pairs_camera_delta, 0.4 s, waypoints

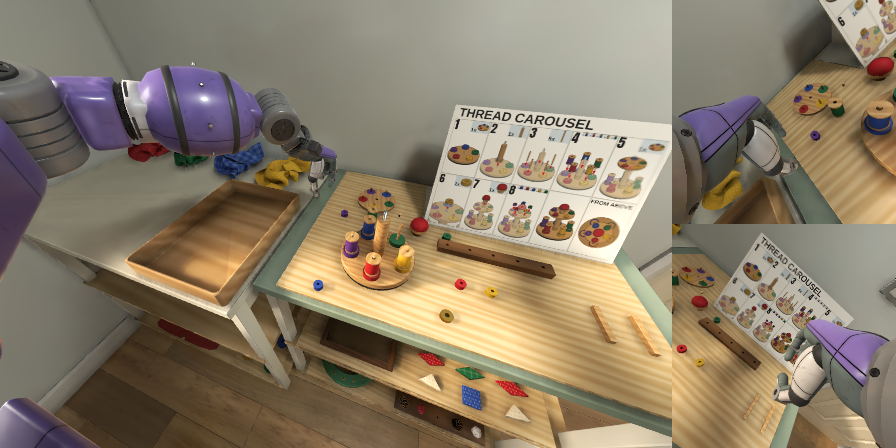R 466 13 285, 0 73 68, 17 -67 72, 12, tips 17 28 106, 18 66 108, 6 43 74, -10 40 66. L -32 -93 574, 0 73 68, -57 56 -60, 26, tips 15 -18 124, 16 -75 126, 6 -43 74, -10 -40 66. Base. Head 20 43. Camera 436, 0 -73 -68

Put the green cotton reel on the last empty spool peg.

R: position x=+0 y=+0 z=+0 rotation rx=+0.0 ry=-0.1 rz=+0.0 grip=+1 thumb thumb_x=+0 thumb_y=+0 thumb_z=+0 index index_x=-1 index_y=+0 index_z=+0 middle middle_x=+0 middle_y=+0 middle_z=+0 ring ring_x=+0 ring_y=+0 ring_z=+0 | L: position x=+128 y=+28 z=+9 rotation rx=+0.2 ry=+0.1 rz=-0.1 thumb thumb_x=+0 thumb_y=+0 thumb_z=+0 index index_x=+0 index_y=-1 index_z=+0 middle middle_x=+0 middle_y=+0 middle_z=-1 ring ring_x=+0 ring_y=+0 ring_z=+0 | base forward=+0 left=+0 turn_left=+0.0
